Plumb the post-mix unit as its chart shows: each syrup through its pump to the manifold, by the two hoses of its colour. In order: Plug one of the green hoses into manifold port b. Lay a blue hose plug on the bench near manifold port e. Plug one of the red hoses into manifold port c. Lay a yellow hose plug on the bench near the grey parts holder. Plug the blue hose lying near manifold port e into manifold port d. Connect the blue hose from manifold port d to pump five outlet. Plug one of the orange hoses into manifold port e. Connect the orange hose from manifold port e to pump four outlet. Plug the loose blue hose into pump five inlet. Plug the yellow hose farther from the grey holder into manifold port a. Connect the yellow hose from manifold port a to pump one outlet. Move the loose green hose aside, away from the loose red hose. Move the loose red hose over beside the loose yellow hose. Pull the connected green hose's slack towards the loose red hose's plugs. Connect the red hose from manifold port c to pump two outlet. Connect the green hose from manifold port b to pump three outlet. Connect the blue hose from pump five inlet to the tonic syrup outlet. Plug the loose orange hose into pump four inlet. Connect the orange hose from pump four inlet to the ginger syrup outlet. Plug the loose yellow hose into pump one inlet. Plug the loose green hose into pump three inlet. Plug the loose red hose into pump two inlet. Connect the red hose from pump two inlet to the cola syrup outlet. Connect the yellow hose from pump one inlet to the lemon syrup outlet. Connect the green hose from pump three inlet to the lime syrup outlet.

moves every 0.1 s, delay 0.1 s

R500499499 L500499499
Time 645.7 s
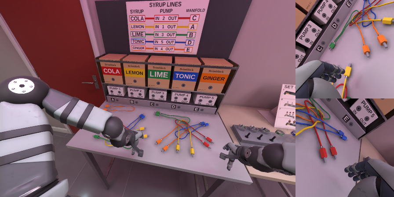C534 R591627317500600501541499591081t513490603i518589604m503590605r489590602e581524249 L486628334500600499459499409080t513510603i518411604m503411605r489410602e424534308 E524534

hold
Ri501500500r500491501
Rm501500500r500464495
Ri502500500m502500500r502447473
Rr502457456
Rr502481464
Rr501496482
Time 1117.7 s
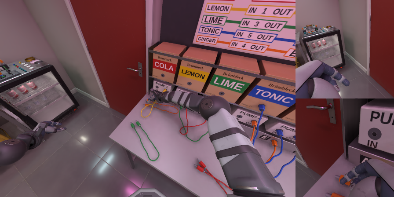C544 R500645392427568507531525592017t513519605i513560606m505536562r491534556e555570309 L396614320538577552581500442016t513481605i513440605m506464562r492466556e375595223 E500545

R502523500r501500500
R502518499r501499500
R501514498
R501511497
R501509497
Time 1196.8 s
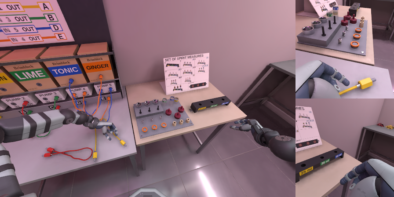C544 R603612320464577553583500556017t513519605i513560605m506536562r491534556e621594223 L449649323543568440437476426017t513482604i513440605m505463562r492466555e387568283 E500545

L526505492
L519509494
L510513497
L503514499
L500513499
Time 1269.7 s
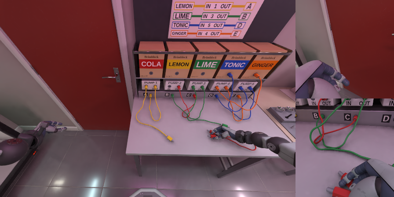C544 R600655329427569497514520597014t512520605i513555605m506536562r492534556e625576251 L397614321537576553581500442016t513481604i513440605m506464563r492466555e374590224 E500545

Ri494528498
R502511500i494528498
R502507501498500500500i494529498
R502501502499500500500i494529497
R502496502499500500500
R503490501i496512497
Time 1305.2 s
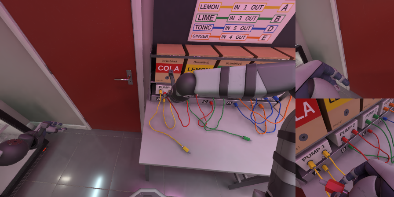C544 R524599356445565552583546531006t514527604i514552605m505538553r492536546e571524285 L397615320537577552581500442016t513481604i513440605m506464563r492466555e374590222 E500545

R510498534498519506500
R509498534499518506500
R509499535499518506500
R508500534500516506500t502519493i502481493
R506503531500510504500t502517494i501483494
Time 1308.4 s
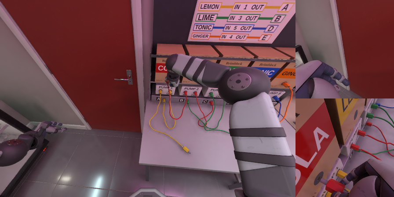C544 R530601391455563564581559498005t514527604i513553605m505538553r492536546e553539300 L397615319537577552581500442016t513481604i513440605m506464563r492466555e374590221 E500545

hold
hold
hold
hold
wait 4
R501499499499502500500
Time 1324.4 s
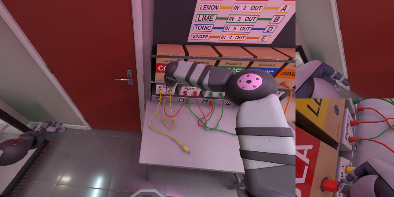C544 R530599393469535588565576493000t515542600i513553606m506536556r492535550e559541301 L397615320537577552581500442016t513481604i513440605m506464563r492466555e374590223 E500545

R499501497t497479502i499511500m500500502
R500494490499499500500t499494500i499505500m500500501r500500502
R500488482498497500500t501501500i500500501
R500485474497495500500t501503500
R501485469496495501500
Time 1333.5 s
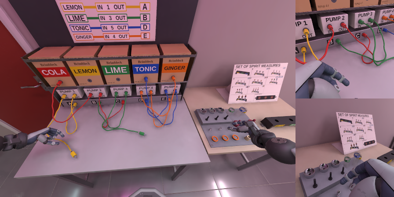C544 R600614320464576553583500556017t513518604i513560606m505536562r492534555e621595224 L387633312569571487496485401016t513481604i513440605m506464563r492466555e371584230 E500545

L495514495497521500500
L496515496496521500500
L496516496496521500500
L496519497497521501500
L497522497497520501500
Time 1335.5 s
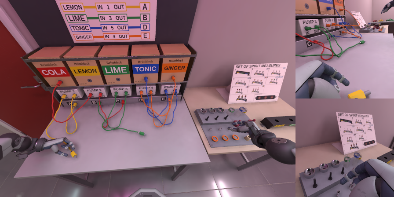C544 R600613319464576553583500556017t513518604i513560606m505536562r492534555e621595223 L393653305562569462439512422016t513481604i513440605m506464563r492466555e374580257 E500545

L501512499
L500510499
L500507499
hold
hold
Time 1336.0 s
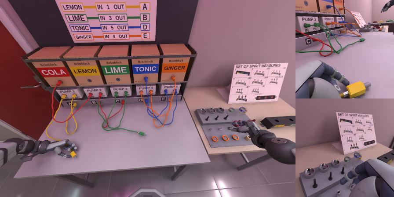C544 R600614319464576553583500556017t513518604i513560606m505536562r492534555e621595223 L394658305563569463439513422016t514480604i513440605m506464563r492466555e374584258 E500545

Lt498501500
hold
Lt498499500i500501500
Lt498496500i500504500
Li500508500
Lt498496500i500504500
Lt498496500i500504500
Lt498496500i500504500
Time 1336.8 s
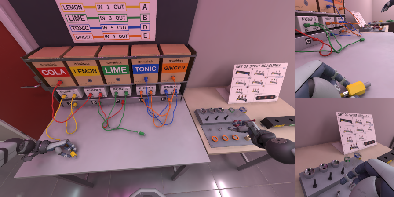C544 R600614319464576553583500556017t513518604i513560606m505536562r492534555e621595223 L394659305562569463439513422010t514477604i513445605m506464563r492466555e374584258 E500545

Lt498496500
Lt499494498i501507498
Lt500480493i503519492m500500498r500500498
Lt502470486i506529485m500500497
L500499499t501474490i505525489r500500497
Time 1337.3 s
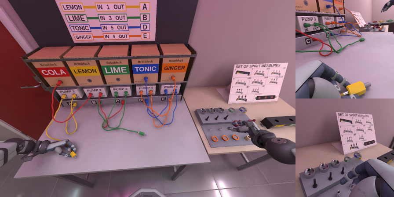C544 R600614319464576553583500556017t513518604i513560606m505536562r492534555e621595223 L394659305562569463439513422005t514474604i513448605m506464562r492466555e374584258 E500545

L500494499t500483494i503517494m500500497
L500488499t500485495i503515495m500500497r500500498
L500484499r500500498
L500482498t500486496i502515495m500500497r500500498
L501484499i501514495r500500498
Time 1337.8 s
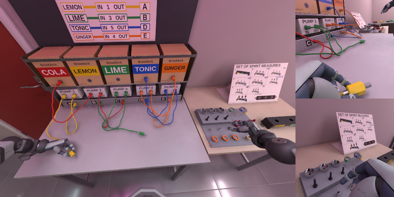C544 R600614319464576553583500556017t513518604i513560606m505536562r492534555e621595223 L394656305562569463439513422005t514474604i514448606m506464558r492466552e374581257 E500545

L501489500t501487496m500500497r500500498
L500494499i502513496r500499498
Lt501488496i502512496m500499498
L500499499r500499499
Lt501489497r500499499
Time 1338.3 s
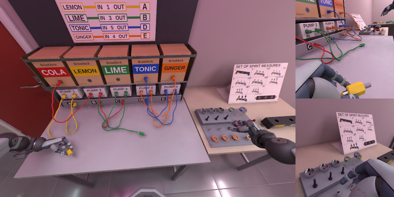C544 R600614319464576553583500556017t513518604i513560606m505536562r492534555e621595223 L394650305562569463439513422005t513474604i513448606m506463554r492465548e373579255 E500545

L501497500499500501500t501488497m500499499
L501488501496498504500
L502477502493494506500t501487496i502513496
L503469504490491507500t501486495i502514495
L504466505488488508500t502484494i503516494
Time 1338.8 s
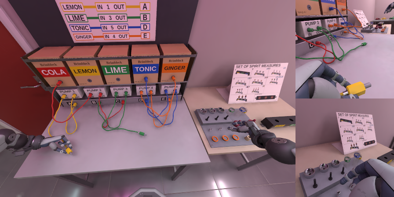C544 R600614319464576553583500556017t513518604i513560606m505536562r492534555e622595223 L394646305561570462441508420006t513474605i513448606m506462553r492464547e372577253 E500545

L505467506488485507500t502483494i503518493
L505470508489483505500t502479492i504521491
L505473509490482503500t503475489i505525488
L505477510492482501500t503472487i506528486
L505479510493481501500t503471486i506529485
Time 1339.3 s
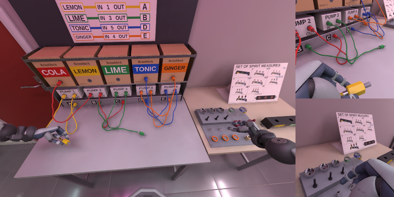C544 R600614319463576553583500556017t513518604i513560606m505536562r492534555e621595223 L396630310562569463464484408005t514473604i513449605m506462553r492464547e371576243 E500545

L506480510493481500500
L506481509494481499500t502475489i505526488r499499499
L506482509494480499500t502478491i504523490
L506482510494480499500t501486495i503516494m500500499
L506483510495480499500t500491497i501511496
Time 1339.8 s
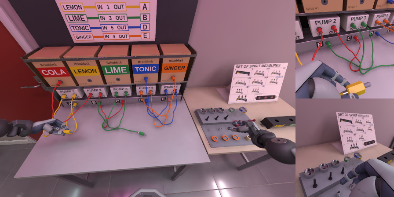C544 R600614319464576553583500556017t513518604i513560606m505536562r492534555e621595223 L399619316572566478498471404005t514473604i513448606m506462553r491464547e371579237 E500545

L506483509495480498500t500492498i500510497
L506483509495480497500t501491498
L507484510495480497500t502487496i502513495m500500501
L507484511495480497500t502486496i502514495
L506484512496480497500
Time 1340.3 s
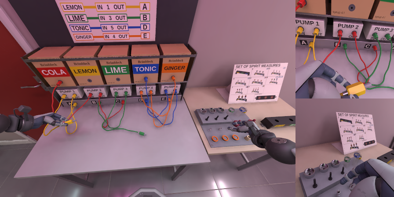C544 R600614319464576553583500556017t513518604i513560606m505536562r492534555e621595223 L403609323579562503535460415006t513474604i513448606m506462552r491463546e371580236 E500545

L506485513496480497500t502485495i503515495
L506487515496480497500t502484495
L505488517496480497500i503516494
L504489520497480497500t502485495
L504491523497479498500
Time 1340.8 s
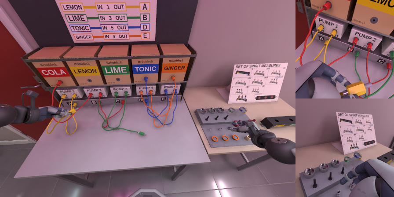C544 R600614319464576553583500556017t513518604i513560606m505536562r492534555e621595223 L406602332576559527561451437006t513473604i514448606m506462553r491463546e371575241 E500545

L504493527497479498500
L503495531497480498500
L502497534497480498500e511480537
L501498536497479499500e515480540
L501500537497479499500
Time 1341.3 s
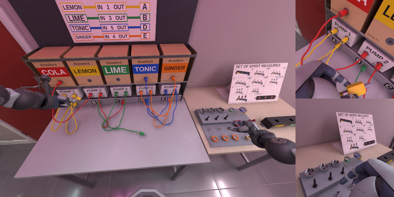C544 R600614319464576553583500556017t513518604i513560606m505536562r492534555e621595223 L407599347565558549576446464006t513473604i514448606m506462553r491463546e374564257 E500545

L501498537498479498500t503483494i502518493
L502499537498481498500t504480492i503521491
L502501536498483498500t503481493i502520492e531481539
L500503533499488499500t503480492i504521491
L498504528500494500500t502477490i505524489
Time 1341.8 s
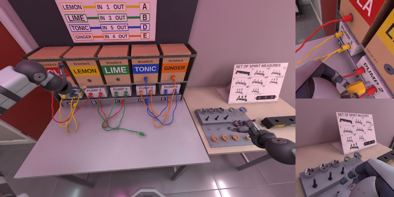C544 R600614319464576553583500556017t513518604i513560606m505536562r492534555e621595223 L407599368545560566582442496005t515473604i513448605m506462553r491463546e387553278 E500545

L498505519500498500500t502474489i505527487
L498504511t501482493i503521491
L499502505t500487496i502515495
Li502514495
Lt500488496
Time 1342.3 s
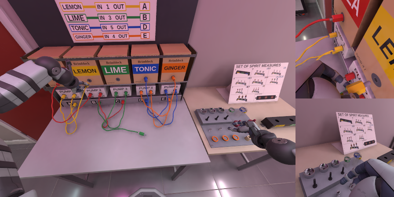C544 R600613319463576553583500556017t513518604i513560606m505536562r492534555e621595223 L407602380540560569581442504005t515473604i513448605m506462553r491463546e395552286 E500545

L499499498i502514495
hold
Lt501487496
Lt502486495i503516494
L499499498
Lt501485495
L499499499
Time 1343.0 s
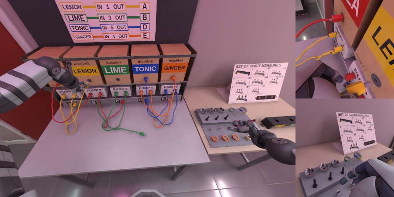C544 R600614319463576553583500556017t513518604i513560606m505536562r492534555e621595223 L406602380540560569581442504006t515473604i513448605m506462553r491463546e394552286 E500545

hold
hold
hold
hold
hold
hold
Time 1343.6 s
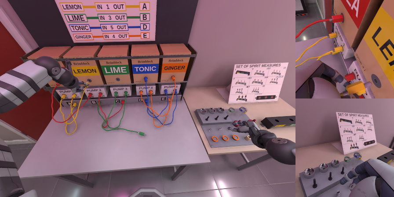C544 R600613319463576553583500556017t513518604i513560606m505536562r492534555e621595223 L406602380540560569581442504006t514473604i514448606m506462553r491463546e394552286 E500545

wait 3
L500499500499499500500
L500500502498498500500
L501500503498497500500
L502500504498497500500
L501499503498498499500
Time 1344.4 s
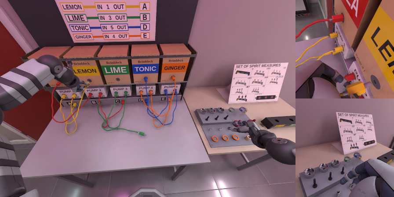C544 R600613319463576553583500556017t513518604i513560606m505536562r492534555e621595223 L406602382538562569581442507006t514473604i514448606m506462553r491463546e397551288 E500545

L500499502498498500500
L499499502499499500500
L499500503
L499500503501499500500
L500500503503498500500
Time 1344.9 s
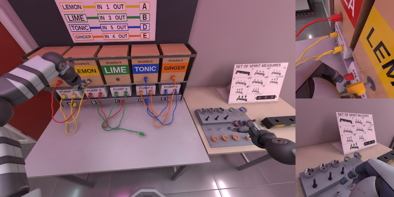C544 R600614319463576553583500556017t513518604i513560606m505536562r492534555e621595223 L406602384537563568581442511006t514473604i514448606m506462553r491463546e401551291 E500545

L500500502505497500500
L500499501506496500500
Lt504482494i503520492
Lt505479492i504523490
Lt505476490i505525488
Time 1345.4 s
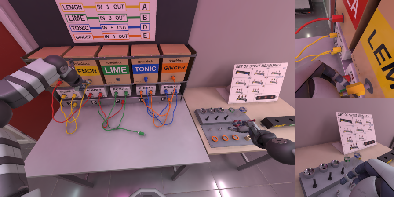C544 R600613319463576554583500556017t513518604i513560606m505536562r492534555e621595223 L406602385533559574580441511005t513473604i513448605m506462553r491463546e399552291 E500545

Lt505473488i506528486
Lt505470486i506530484
L499499501501499500500t506467483i508533480
L500500501503498500500t508457471i511541468
L501500502505497501500t508457470i511542467
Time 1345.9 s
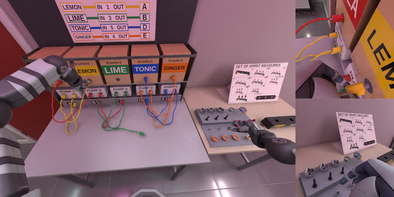C544 R600613319463576553583500556017t513518604i513560606m505536562r492534555e621595223 L406602386533558574580441511005t513473604i513448605m506462553r491463546e399552291 E500545

L501499502507495501500t509457470i512543466
L501499503508494500500t507458470i511544466
L501499504510493500500
L501499505511492500500t508461472
L501498506508495500500
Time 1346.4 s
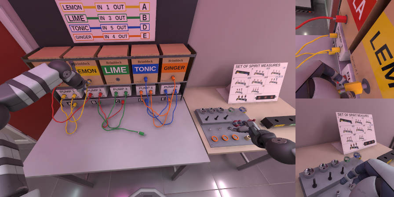C544 R600613319463576554583500556017t513518604i513560606m505536562r492534555e621595224 L407602387525549584580441511001t511466602i512443605m506462553r491463547e397553290 E500545

L501496509504498500500
L502495511
L502495512
L502496511
L503496512t509466474
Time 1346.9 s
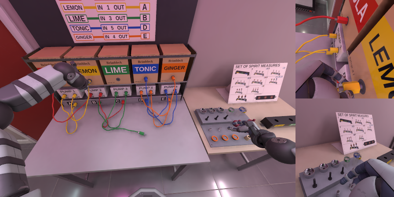C544 R600613320463576554583500556017t513518604i513560606m505536562r492534555e621595224 L408601389521544587580440511000t510463601i512440605m506462553r491463547e398554292 E500545

L503496513
L503496514
L502496514
L502496514
L503496512t510469476i513554465
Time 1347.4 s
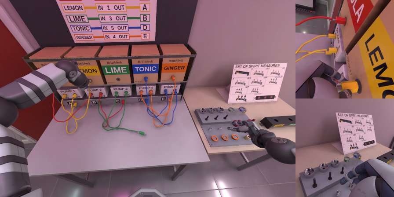C544 R600613320463576554583500556017t513518604i513560606m505536562r492534555e621595225 L408600391520545587580441512000t509461600i512438605m506462553r491463547e401554294 E500545

hold
L502496511
hold
hold
L499500506t510472479i512551471r500501500
L497504502t507485492i508541484m499501503r501502503
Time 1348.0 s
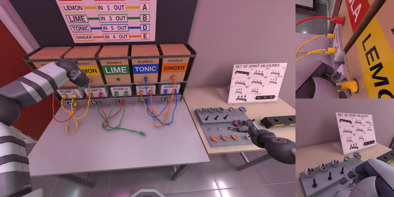C544 R600613320463576554583500556017t513518604i513560606m505536562r492534555e621595225 L408600392520545587580441512000t509460600i511437605m506462553r491463547e402553294 E500545

L495506499t504508502i503517497m499500505r501502505
L495507498t503518504i501502500m500502507r501503506
L497504499t503516503m500501507r500502507
L499501497t502514502i500497500r500500507
L500495490499501500500t501506500m500500502r499498506
